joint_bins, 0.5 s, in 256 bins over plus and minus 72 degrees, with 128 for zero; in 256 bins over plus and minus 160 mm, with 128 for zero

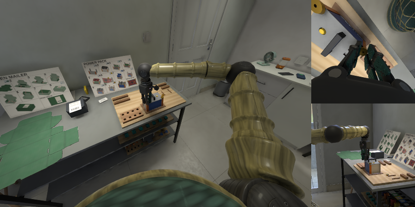R joints 101 43 81 110 97 86 -156, 695 -123 126, 0 1 -100, -68 73 0, 19. Torso joints 564. Camera 130 -24 618, 71 -21 -67, -28 -96 0

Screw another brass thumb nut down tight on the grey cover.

131 127 124 128 129 126 226 0 128
